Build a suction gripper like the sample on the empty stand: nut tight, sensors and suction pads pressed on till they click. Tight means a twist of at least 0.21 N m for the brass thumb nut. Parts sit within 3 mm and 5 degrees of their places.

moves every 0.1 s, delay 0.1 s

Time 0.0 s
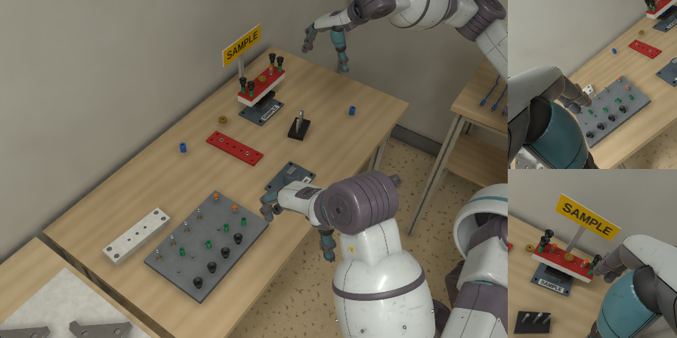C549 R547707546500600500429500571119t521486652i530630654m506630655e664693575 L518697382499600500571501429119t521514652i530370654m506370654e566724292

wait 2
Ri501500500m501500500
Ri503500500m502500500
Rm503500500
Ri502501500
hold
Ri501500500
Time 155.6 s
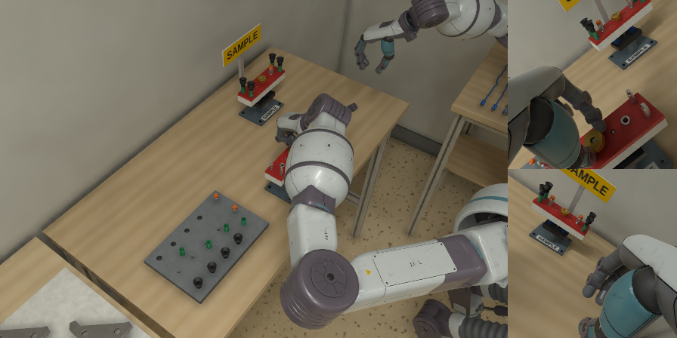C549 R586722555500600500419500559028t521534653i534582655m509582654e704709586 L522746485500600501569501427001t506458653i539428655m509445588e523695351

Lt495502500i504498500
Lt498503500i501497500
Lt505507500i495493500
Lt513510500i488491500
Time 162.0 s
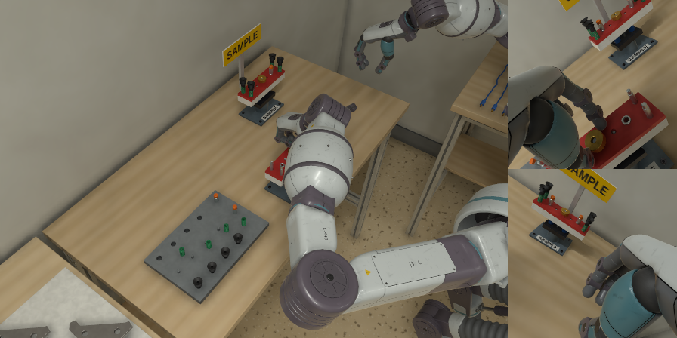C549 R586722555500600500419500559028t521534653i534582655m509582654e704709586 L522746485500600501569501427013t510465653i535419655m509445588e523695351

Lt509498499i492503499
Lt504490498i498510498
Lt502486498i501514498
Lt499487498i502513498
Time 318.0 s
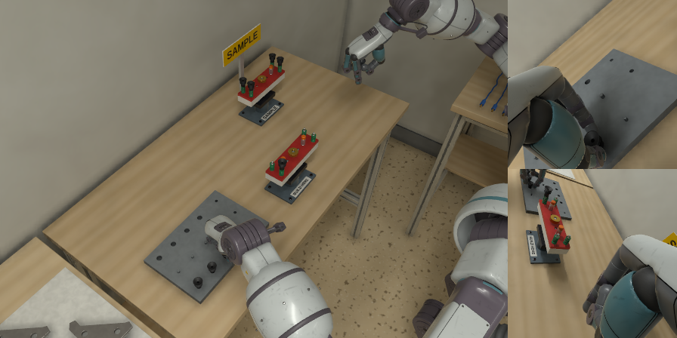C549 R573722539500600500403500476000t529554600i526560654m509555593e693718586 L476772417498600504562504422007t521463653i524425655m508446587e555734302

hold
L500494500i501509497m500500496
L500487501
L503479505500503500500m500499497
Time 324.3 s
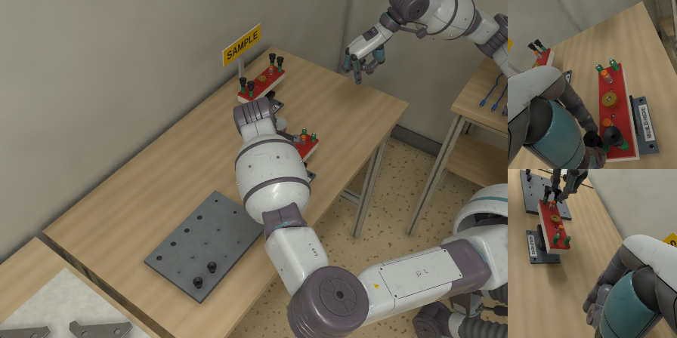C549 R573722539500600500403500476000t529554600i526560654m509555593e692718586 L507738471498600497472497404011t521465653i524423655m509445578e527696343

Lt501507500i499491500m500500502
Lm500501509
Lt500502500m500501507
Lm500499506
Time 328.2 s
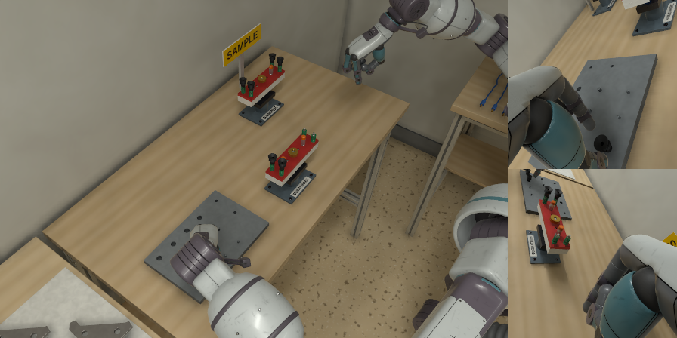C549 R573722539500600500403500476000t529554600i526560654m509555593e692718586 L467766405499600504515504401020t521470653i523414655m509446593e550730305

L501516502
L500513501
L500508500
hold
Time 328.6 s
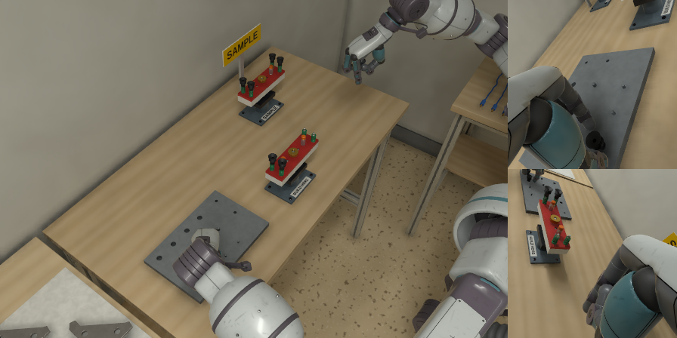C549 R573722539500600500403500476000t529554600i526560654m509555593e692718586 L468773406500600504515504401020t521470653i523414655m509446593e551731305

hold
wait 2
Lt500496500i500505500
Lt500494500i500506500
Li500506500
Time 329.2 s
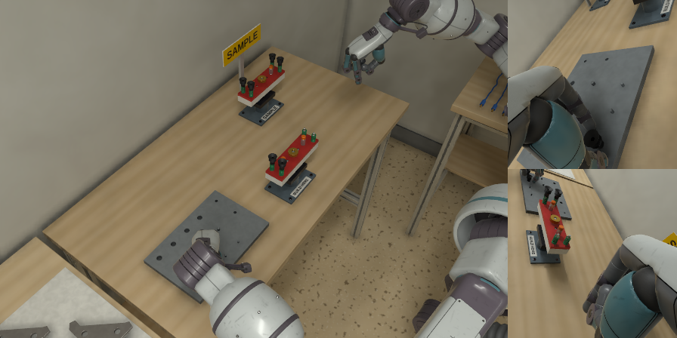C549 R573722539500600500403500476000t529554600i526560654m509555593e692718586 L468773406499600504515504401015t521467653i523418655m509446593e551731305

Lt500495500i501506500
Lt500496500i501506500
Lt500496500i501506500
Lt500499499i500503499
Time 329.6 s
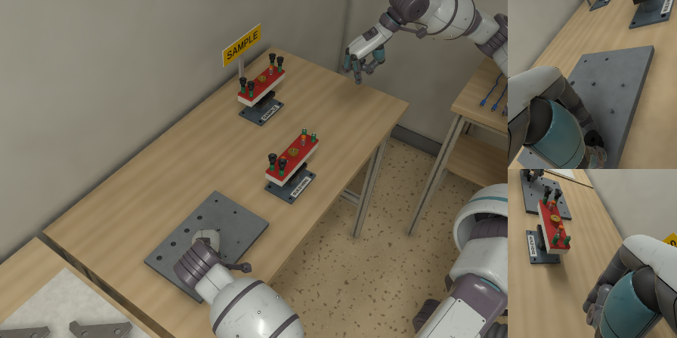C549 R573722539500600500403500476000t529554600i526560654m509555593e692718586 L468773406499600504515504401008t521463654i524423656m509446593e551731305

Lt500495499i500506498m500500499
Lt500492498i501509497m500501496
Lt501490497i502509497
Lt501490497i502510497m500500496
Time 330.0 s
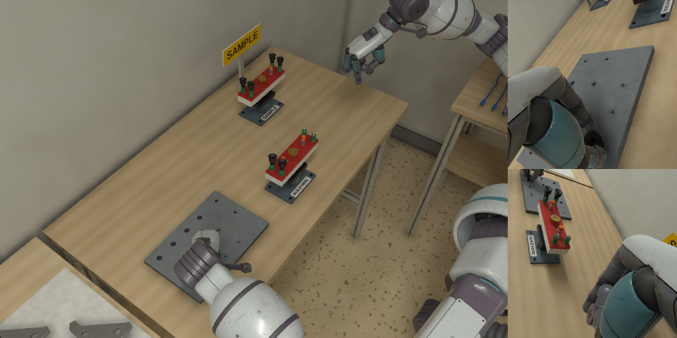C549 R573722539500600500403500476000t529554600i526560654m509555593e692718586 L468773406499600504515504401007t521462653i524424655m509446590e551731305

Lm500500496
Lt501491498m500500496
Lm500500496
hold
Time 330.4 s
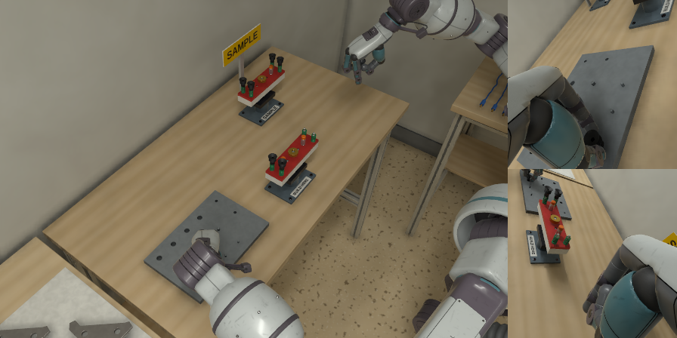C549 R573722539500600500403500476000t529554600i526560654m509555593e692718586 L467773406499600504515504401006t521462653i524424655m509446585e551731305

L500496500m500500496
L500490500
L505483502m500500497
L514479506m500499498
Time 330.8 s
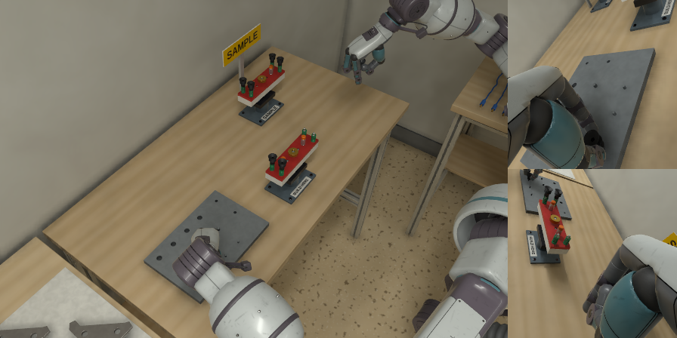C549 R573722539500600500403500476000t529554600i526560654m509555593e692718586 L468769406499600504515505401007t521462653i524424655m509446581e551731305

L525479511500499500500
L537482517m500498498
L544485521
L546487521500499499500
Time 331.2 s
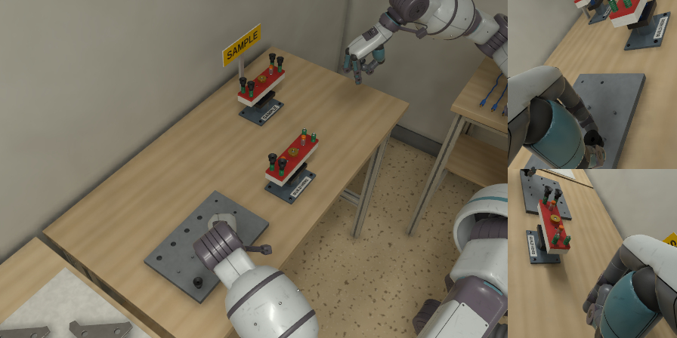C549 R573722539500600500403500476000t529554600i526560654m509555593e692718586 L483761413499600504516504401008t521462653i524424655m509444578e553734303

L546486521500499499500e506503495
L546487522500499499500e504498496
L546487522
L546487522500499499500
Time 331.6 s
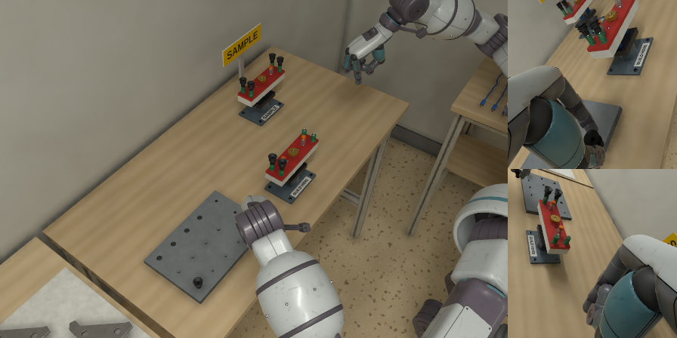C549 R574722539500600500403500476000t529554600i526560654m509555593e692718586 L503755423499600504518504402008t521462653i524424655m509444578e555734301

L545486522
L545487523
L540487528501499499500
L533486536
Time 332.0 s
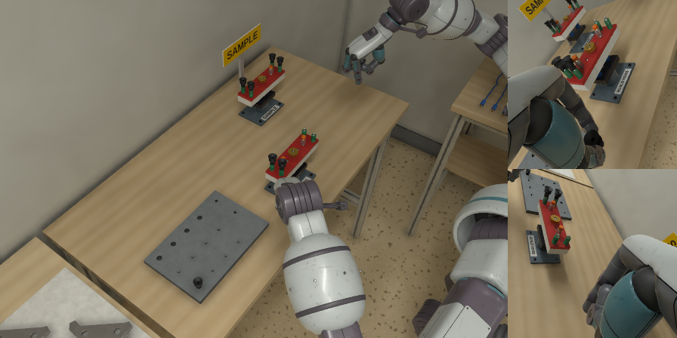C549 R574722539500600500403500476000t529554600i526560654m509555593e692718586 L522749433499600504519504402008t521462653i524424655m509444578e552732304

L525486543500499500500
L516487548
L511487550
L509487551501499499500
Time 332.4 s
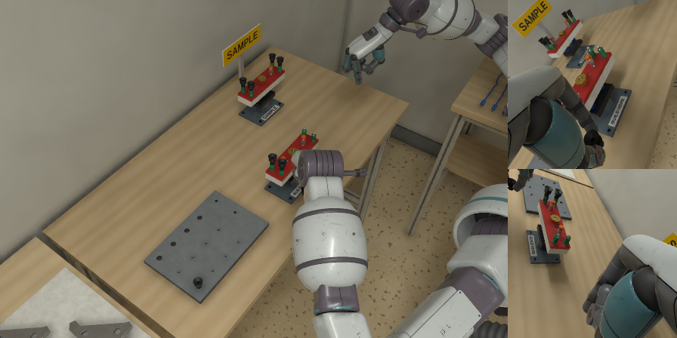C549 R573722539500600500403500476000t529554600i526560654m509555593e692718586 L530743453499600503520503402008t521462653i524424655m509444578e540716317

L509486551
L509486551501499500500t502490498e476465544
L509487551e479467546
L509488551501499500500e482468547
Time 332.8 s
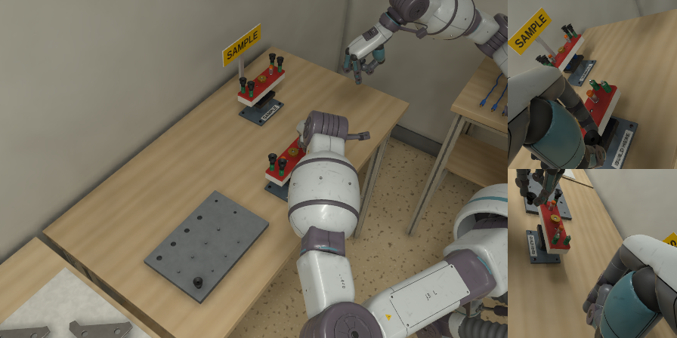C549 R573722539500600500403500476000t529554600i526560654m509555593e692718586 L534737475500600503522503402008t522462653i524424655m509444578e529699336

L508487550
L508488549
L507494540501499500500
L504502527
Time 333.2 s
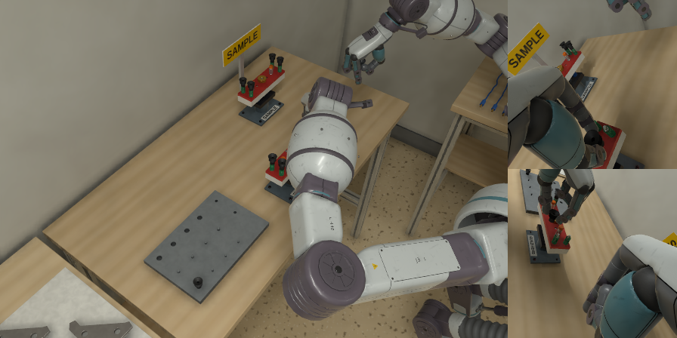C549 R574722539500600500403500476000t529554600i526560654m509555593e692718586 L537732495501600503523502403008t522462653i524424655m509444578e524686356

L501506513
L499504504
L499501500
L500500500501500501500
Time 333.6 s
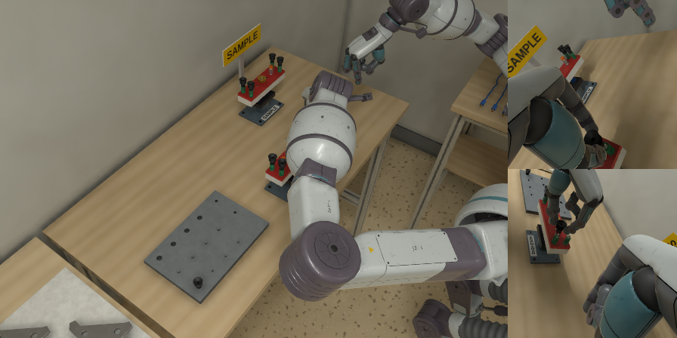C549 R573722539500600500403500476000t529554600i526560654m509555593e692718586 L537734499501600503523503403008t522462653i524424655m509444578e524685359

hold
hold
hold
L499501500499500500500
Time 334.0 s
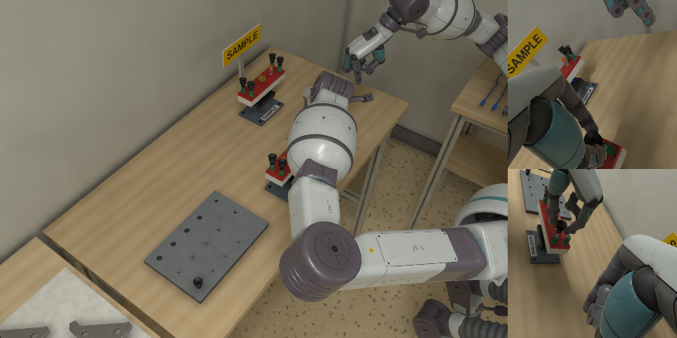C549 R573722539500600500403500476000t529554600i526560654m509555593e693718586 L538734499500600504523504403008t522462653i524424655m509444578e524685359

L499502502498500499500
L499502503497500499500
L499503502497500500500
L500502501
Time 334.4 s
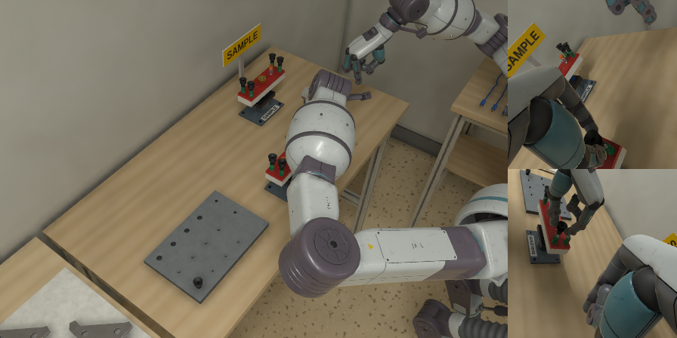C549 R573722539500600500403500476000t529554600i526560654m509555593e692718586 L537735499501600500523500403008t522462653i524424655m509444578e523684362

L500500500499500500500
hold
L500500500
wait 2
L500501501
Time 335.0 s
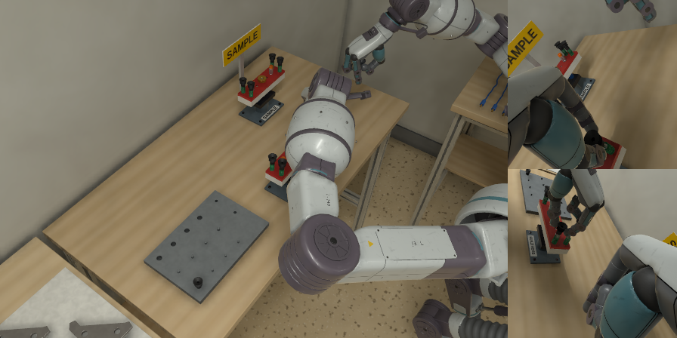C549 R573722539500600500403500476000t529554600i526560654m509555593e692718586 L537735499501600499523499403008t522462653i524424655m509444578e523684362

L500501501500500501500
L500502500
L500503500
L499503500
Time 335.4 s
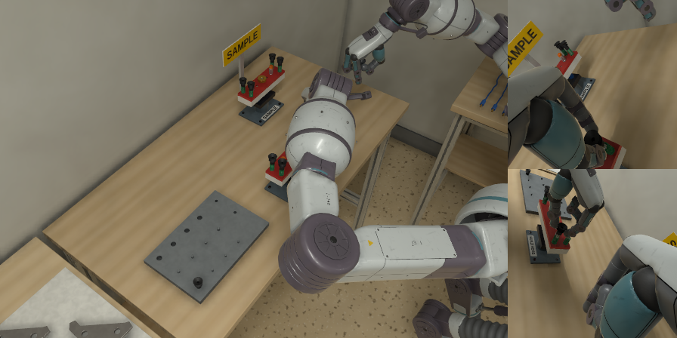C549 R573722539500600500403500476000t529554600i526560654m509555593e692718586 L537736500500600499523499403008t522462653i524424655m509444578e523684363

L500503500
L500502500
hold
hold
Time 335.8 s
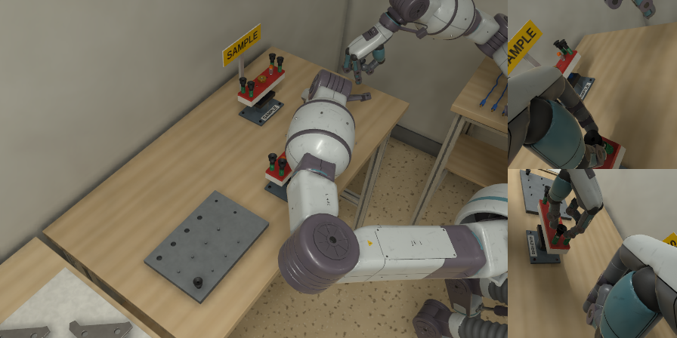C549 R573722539500600500403500476000t529554600i526560654m509555593e692718586 L537737500500600499523499403008t522462653i524424655m509444578e523684363

hold
hold
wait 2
L500502499
L500504499
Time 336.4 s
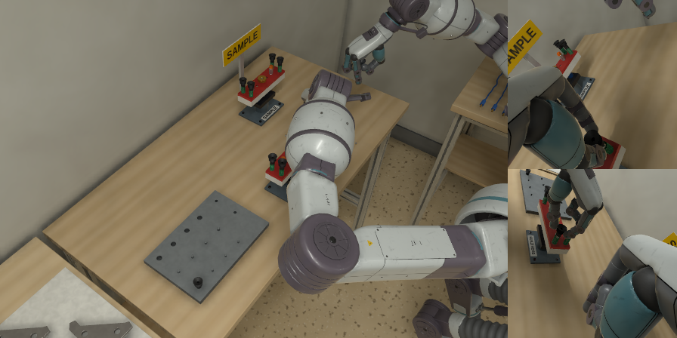C549 R573722539500600500403500476000t529554600i526560654m509555593e692718586 L537737500500600499523499403008t522462653i524424655m509444578e523684362

hold
hold
L500501500t501492498i500508498
Lt500497499i500503499
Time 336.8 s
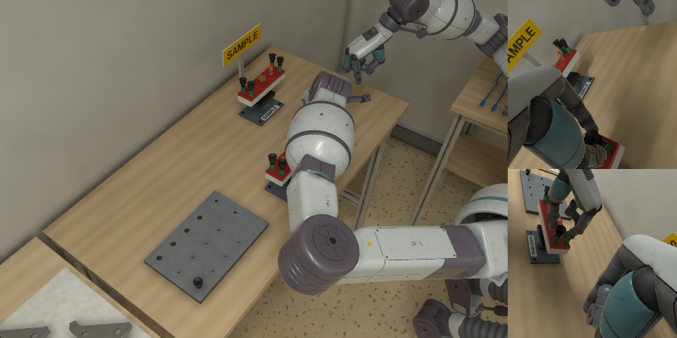C549 R573722539500600500403500476000t529554600i526560654m509555593e692718586 L537738499500600499523499403008t522462653i524424655m509444578e523684362

Lt500501500i501500500
Li501499500
Lt500501500i500499500
Lt500501500
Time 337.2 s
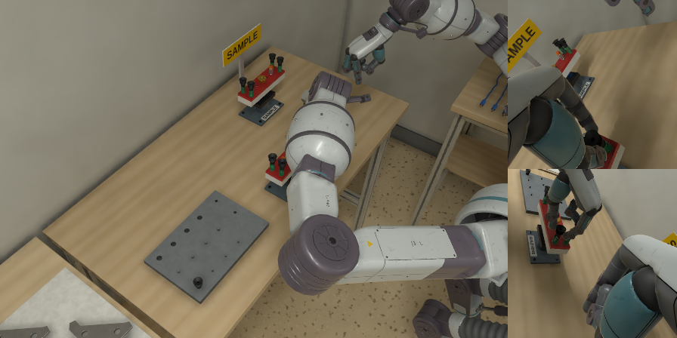C549 R573722539500600500403500476000t529554600i526560654m509555593e692718586 L537738499500600499523499403010t522463653i524423655m509444578e523684362

Lt500503500i499497500
Lt500506500i499493500m500501504
Lt500506500i499492500m500501507
Lm500500507
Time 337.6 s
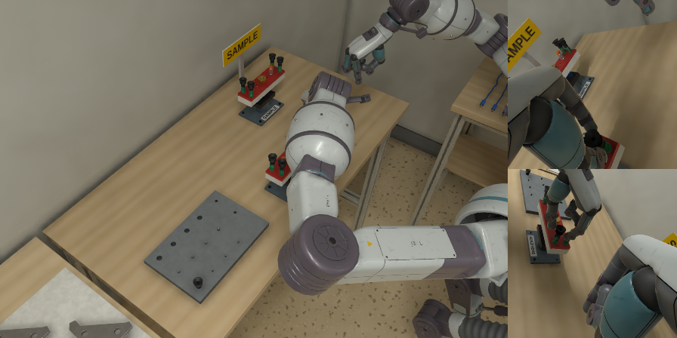C549 R573722539500600500403500476000t529554600i526560654m509555593e692718586 L537738499500600499523499403016t522468653i523418655m509445580e523684362

Lm500500508
Lm500500503
Lm500500503
Lm500500503
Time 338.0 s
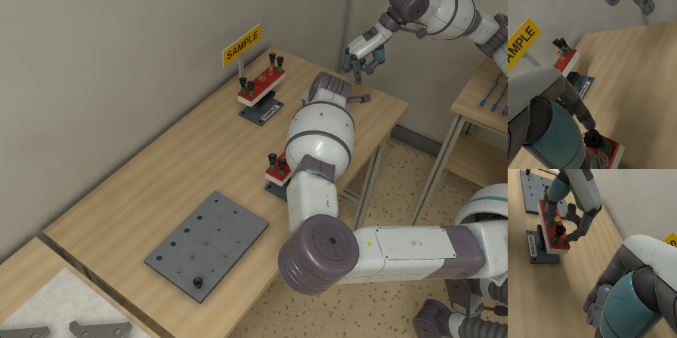C549 R573722539500600500403500476000t529554600i526560654m509555593e692718586 L537738499500600499523499403021t522470653i523414655m509445588e523684362

hold
Lm500500502
Lm500500502
hold
L500498500
L500491500
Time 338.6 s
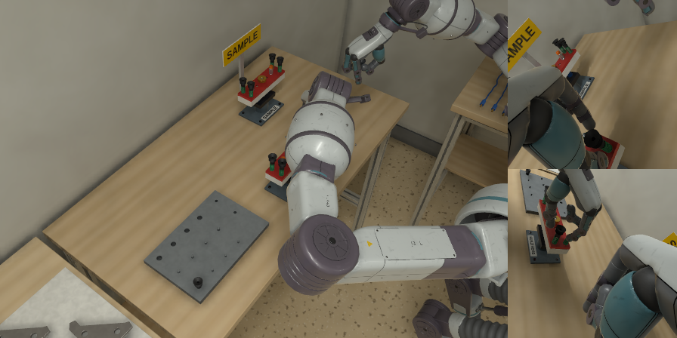C549 R573722539500600500403500476000t529554600i526560654m509555593e692718586 L537738499500600499523499403021t522470653i523414655m509445592e523684362

L500482499e501498499
L497476488
L494477474
L491489461
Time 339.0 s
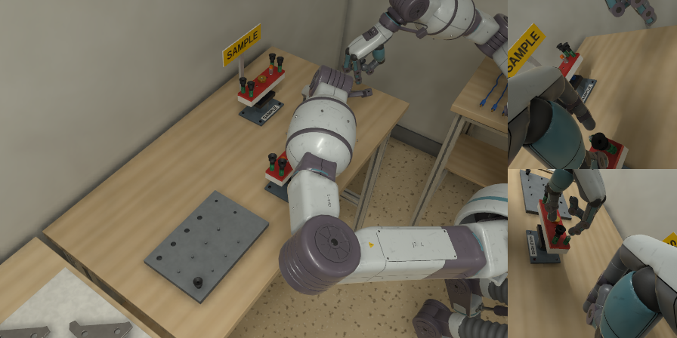C549 R574722540500600499403500476000t529554600i526560654m509555593e692718586 L536730496500600499523499403021t522470653i523414655m509445593e525684357

L489504453500501499500
L488512449
L488513450500501500500
L489513450500501500500
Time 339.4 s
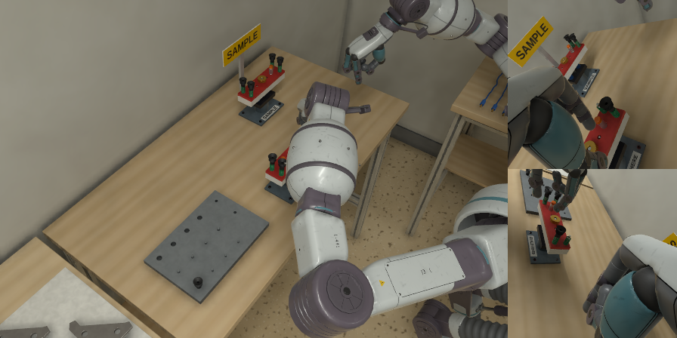C549 R573722539500600500403500476000t529554600i526560654m509555593e692718586 L532731476500600500522500403021t522470653i523414655m509445593e530697336

L490514450500501500500
L489514450
L488514449499501500500
L488513449
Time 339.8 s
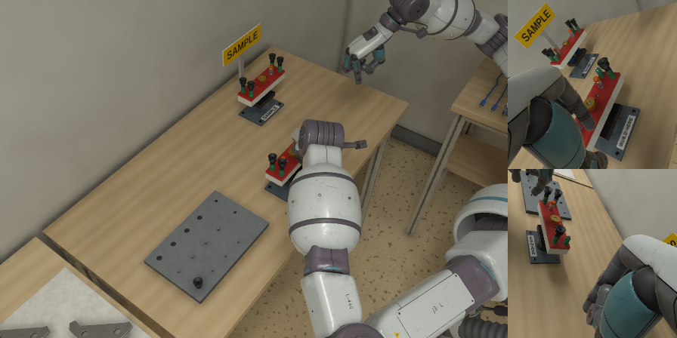C549 R574722539500600500403500476000t529554600i526560654m509555593e692718586 L528737455499600502521502402021t522470653i523414655m509445593e540714317

L488513450500501500500
L484514452e528536471
L478514455499501499500
L469514461499501499500
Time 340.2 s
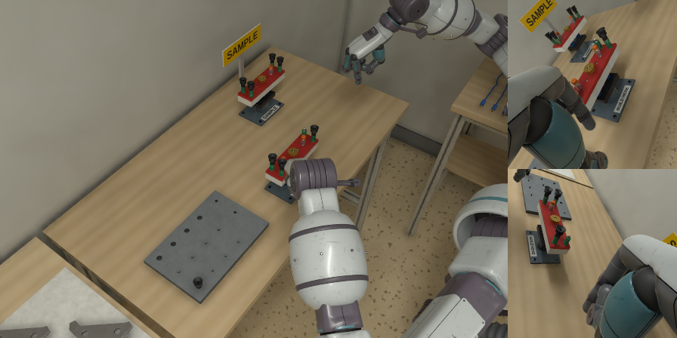C549 R574722539500600500403500476000t529554600i526560654m509555593e692718586 L522743433499600503520503402021t522470653i523414655m509445593e552731304

L462514468
L457514473499501500500
L455514475
L455513476500501501500
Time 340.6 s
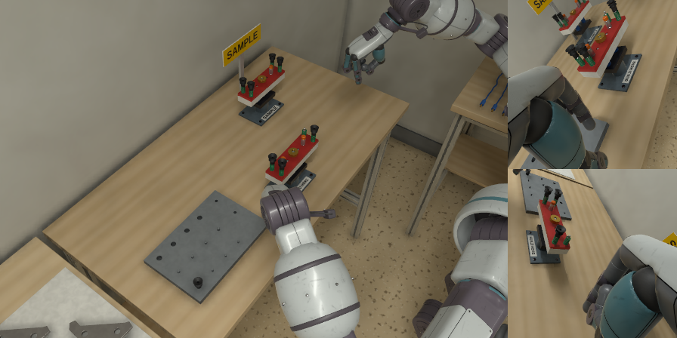C549 R573722539500600500403500476000t529554600i526560654m509555593e692718586 L505750420500600503518503402021t522470653i523414655m509445593e556736301

L455513476
L455513476500501500500e498496501
L455513476500501500500e496491502
L455513476
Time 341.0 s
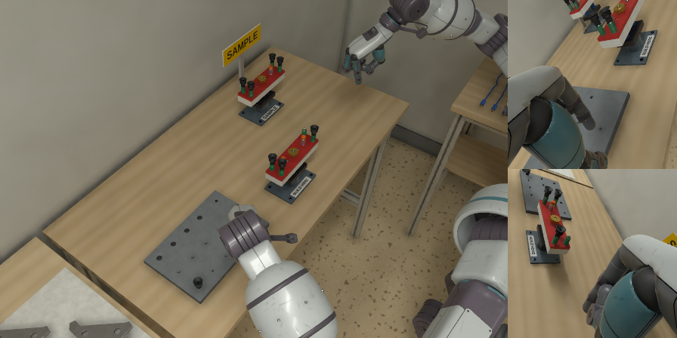C549 R573722539500600500403500476000t529554600i526560654m509555593e692718586 L486755409500600504517504401021t522470653i523414655m509445593e555735302

L456513476500500501500
L457513477500501501500
L459513479500501501500
L469513484
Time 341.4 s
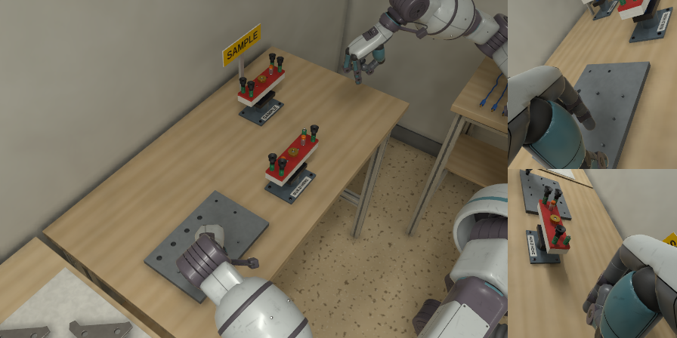C549 R573722539500600500403500476000t529554600i526560654m509555593e692718586 L467761399500600504515504401021t522470653i523414655m509445593e551732305

L481513490
L492509496
L497503499
hold
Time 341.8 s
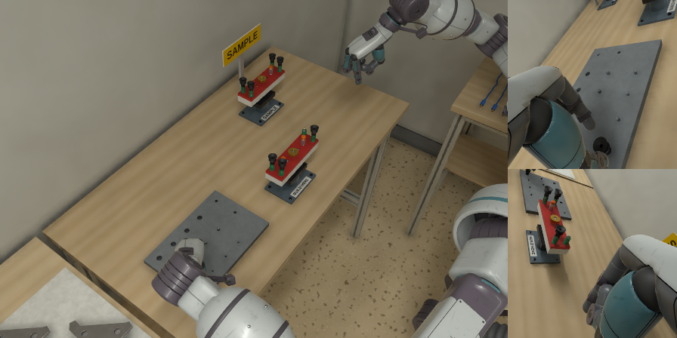C549 R573722539500600500403500476000t529554600i526560654m509555593e692718586 L459766395500600504516504401021t522470653i523414655m509445593e550730306

hold
L501508501
L501516501501501500500
L500518500
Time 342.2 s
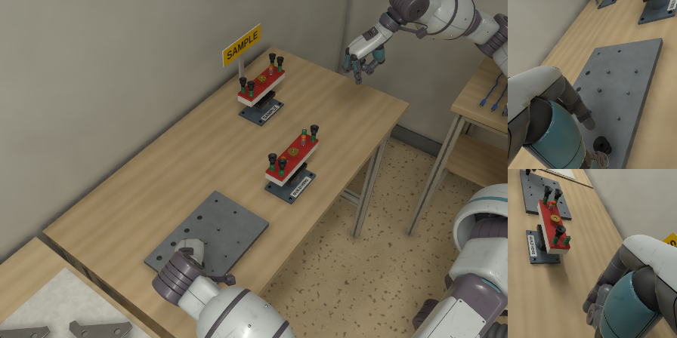C549 R574722539500600500403500476000t529554600i526560654m509555593e692718586 L460768395499600504515504401021t522470653i523414655m509445593e550731305

L499513500
L500507500
L500502500
hold
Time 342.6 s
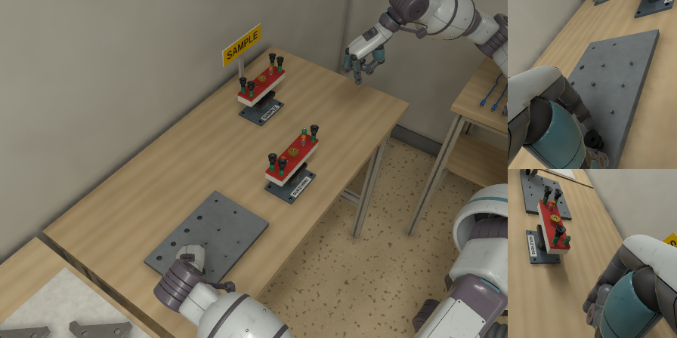C549 R573722539500600500403500476000t529554600i526560654m509555593e692718586 L460773395499600505515505401021t522470653i523414655m509445593e551732305

hold
Lt500497500i500504500
Lt499495500i500506500
Li500506500
Lt500496500i501506500
